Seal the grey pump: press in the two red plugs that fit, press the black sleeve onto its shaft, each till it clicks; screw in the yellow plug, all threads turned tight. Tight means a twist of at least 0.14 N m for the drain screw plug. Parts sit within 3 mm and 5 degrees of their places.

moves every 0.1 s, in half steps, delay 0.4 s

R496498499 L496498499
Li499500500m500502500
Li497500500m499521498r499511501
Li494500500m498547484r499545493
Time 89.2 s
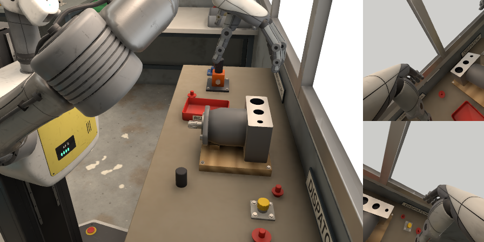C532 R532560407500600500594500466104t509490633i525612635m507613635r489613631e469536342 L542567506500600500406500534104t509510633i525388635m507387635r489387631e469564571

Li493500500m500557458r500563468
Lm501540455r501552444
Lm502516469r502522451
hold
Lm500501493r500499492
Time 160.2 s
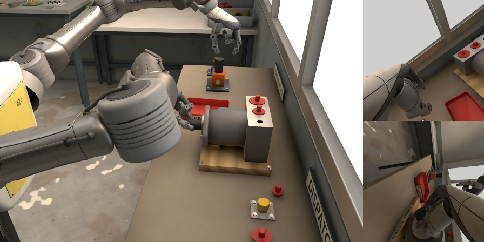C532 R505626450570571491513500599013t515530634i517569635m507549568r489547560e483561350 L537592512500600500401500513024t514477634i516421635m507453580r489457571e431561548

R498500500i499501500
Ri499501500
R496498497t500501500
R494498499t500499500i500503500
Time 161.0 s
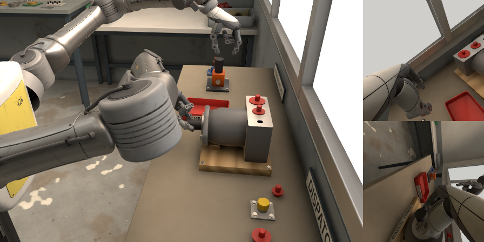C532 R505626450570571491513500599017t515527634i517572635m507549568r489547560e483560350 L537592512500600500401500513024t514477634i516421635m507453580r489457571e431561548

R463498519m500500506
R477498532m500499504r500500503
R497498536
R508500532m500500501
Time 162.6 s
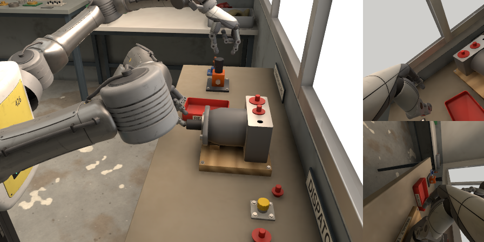C532 R499626459569572490514500599033t513517634i516585635m507547580r489543571e482560360 L536592512501600499401501513024t514477634i516421635m507453580r489457571e431561548

R522500492
R509500496
R496500497
R488500498t500500501
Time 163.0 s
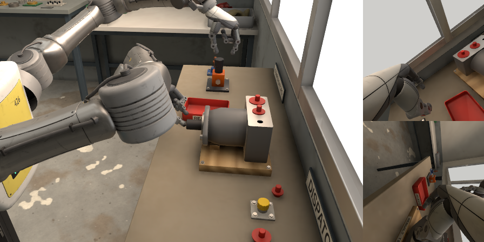C532 R499626459569572489516499599033t513516633i516585635m507547580r489543571e482561360 L536592512501600499401501513024t514477634i516421635m507453580r489457571e431561547

R488500498
R490498498
hold
Rt500500499
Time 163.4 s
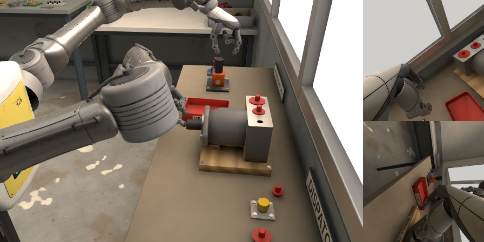C532 R499626459569571489516500599032t513518634i516585635m507547580r489543571e482560361 L537593512500600500401500513024t514477634i516421635m507453580r489457571e431561547

hold
hold
R476490499t501503500i500497500 L500500471
R454478497502504502500t500505500i500495500 L502500443
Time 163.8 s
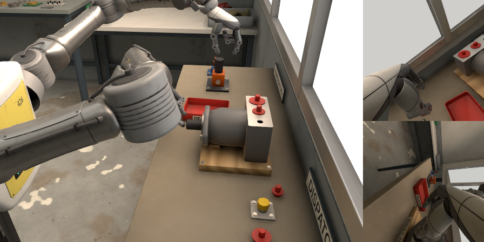C532 R498627459570571491513500599032t513517635i516585635m507547580r489543571e482560361 L537592512500600500401500513024t514477634i516421635m507453580r489457571e431561548

R447466471505514505500t501518497i501482497m500500497r500500498 L504500413
R455458440510524510500t500501500i500499500m500499500r500500501e495482464 L505500395e545490469
R472456419515530515500t499496501m500500501r500500501 L506502381
R484458411515532515500 L507502379
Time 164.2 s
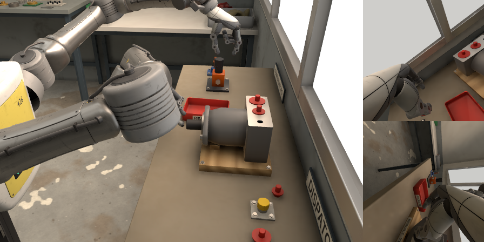C532 R496626459570571491513500599031t513518634i516584635m507547580r489543571e482559361 L537593510500600499401500513024t514477634i516421635m507453580r489457571e431561547

R490460410515532515500 L506502381
R490460412513534515500 L506502383
R490460412515534517500 L506502381e560492439
R490460410515534515500 L506504381e559490433
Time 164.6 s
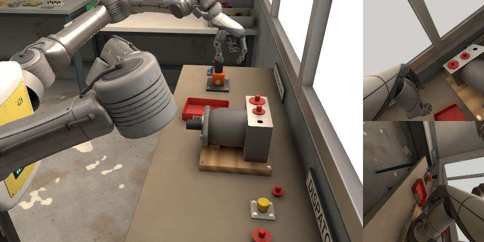C532 R487619450563576487527494596023t514524634i517578635m507547580r489543571e481555355 L538593490500600500401500513024t514477634i516421635m507453580r489457571e439559542

R490460408515534515500 L506502381e558492428
R490460408513532515500 L506502383e557496424
R490460410513532517500 L506504383e553498421
R490462410515534517500 L506504383e553498413
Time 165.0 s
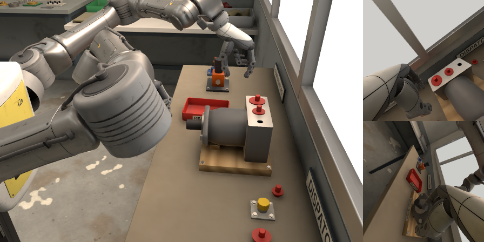C532 R485611431551584483549488586027t514521634i517581635m507547580r489543572e478551339 L540594466500600500401500513024t514477634i516421635m507453580r489457571e451558531

R490460410515534517500 L506504383e549502410
R490462408513534515500 L506508383e544502407
R490460410515534515500 L505520387
R490460410515532517500 L506536393
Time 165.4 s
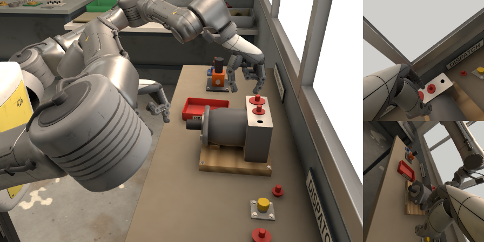C532 R483603413537591482568486572027t514521634i517581635m507547580r489543572e472548321 L542595441500600500401500513024t514477634i516421635m507453580r489457571e462556516

R492462412513532517500 L506556403500500500500
R491464416513532515500 L504568413
R492466423514528513500 L504568423e524538432
R492468431512524513500 L503562435e518534441
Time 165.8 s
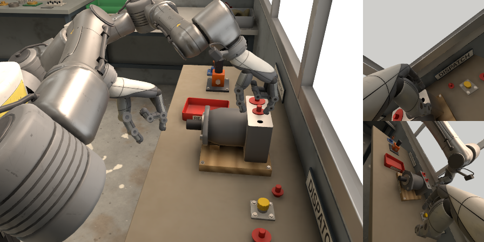C532 R481596394523596486585487552027t514521634i517581635m507547580r489543572e462547303 L544598417500600500401500513024t514477634i516421635m507453580r489457571e471556497

R492474441508522512500 L501554445e515534448
R494478452506520509500 L500546453e512532453
R496480462507516508500 L502538462e508526461
R494484470505512505500 L500528469
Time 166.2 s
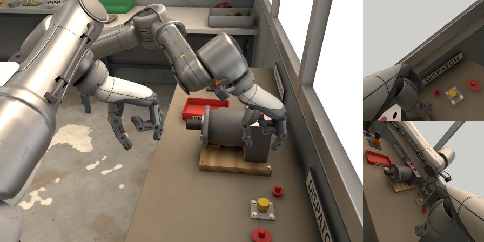C532 R479589377510599493595493531027t514521634i517581635m507547580r489543572e448549286 L546611398499600500401499513024t514477634i516421635m507453580r489457571e478563481

R494488478503508505500 L500518480
R497492487502506502500 L499512487
hold
R498498502
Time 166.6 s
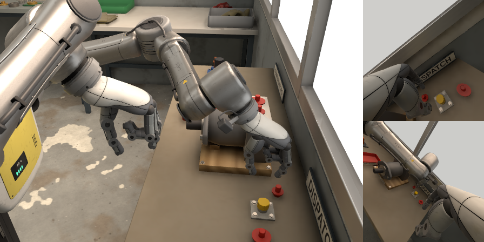C532 R477584366502600498598498518027t514521634i517581635m507547580r489543572e439551278 L547621387499600500401499513024t514477634i516421635m507453580r489457571e480568471

hold
hold
hold
hold
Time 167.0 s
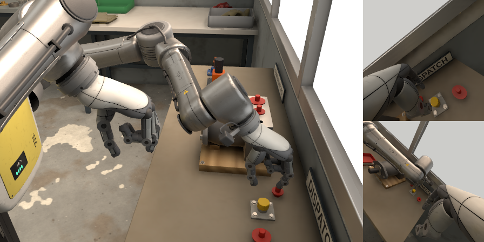C532 R477583363500600500599500513027t514521634i517581635m507547580r489543572e435551276 L547624384500600500401500513024t514477634i516421635m507453580r489457571e481570468

R497498504 L497498504
R497498505
hold
hold
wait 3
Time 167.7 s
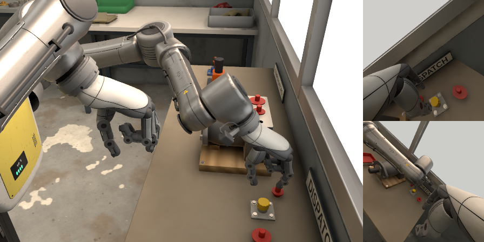C532 R477583363500600500599500513027t514521634i517581635m507547580r489543572e436551276 L547624384500600500401500513024t514477634i516421635m507453580r489457571e481570468

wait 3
L499518504
L499538504500502500500
L499550504
L498546502
L498542502
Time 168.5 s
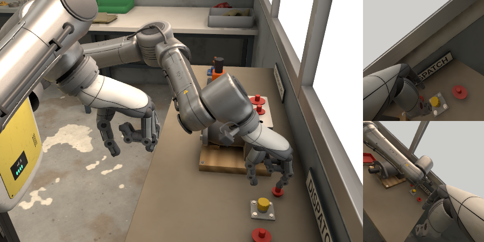C532 R477583363500600500599500513027t514521634i517581635m507547580r489543572e436551276 L547624384500600500401500513024t514477634i516421635m507453580r489457571e481570468

L498534502t500499500i500501500
L497524504t501496500i500505500
L497516504
Lt501496500i500505500
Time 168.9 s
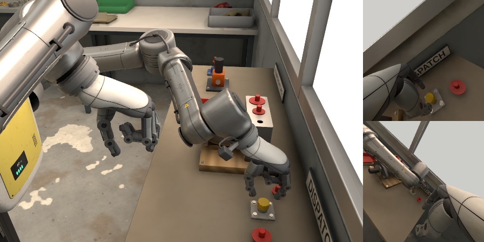C532 R477583363500600500599500513027t514521634i517581635m507547580r489543572e436551276 L547635384500600500401500514024t514477634i516421635m507453580r489457571e482576469

Lt501497500i500505500
L498498502t501497500i500505500
Lt501497500i500505500
Lt501497500i500505500
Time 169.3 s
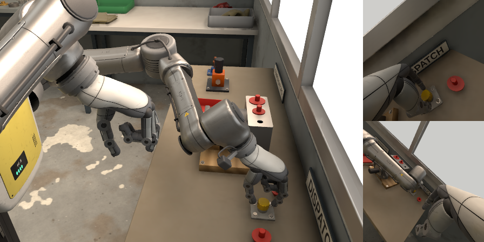C532 R477583363500600500599500513027t514521634i517581635m507547580r489543572e436551276 L547640384500600500401500514018t515474634i517425635m507453580r489457571e482580469

Lt500496499i500505498
L498494502t501488497i502513496m500500497r500500497
L498478502t502480494i503520493e497482495
L497454504500498500500t502478493i503521492m500500496r500500497
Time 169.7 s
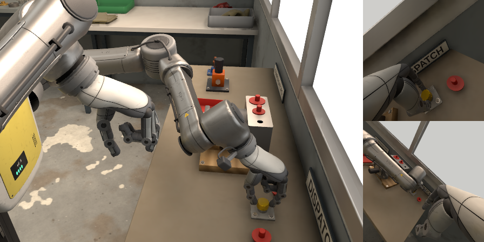C532 R477583363500600500599500513027t514521634i517581635m507547580r489543572e436551276 L547640384500600500401500514013t515471634i517430636m507453580r489457571e482580469

L498430512500488500500t502477493i503522492m500500497r500500497
L499416522500476500500t502476493m500500497r500500497
L502420531500466500500t502475492i504523491m500500497r500500497
L501432537500462500500t502475492m500500497r500499497
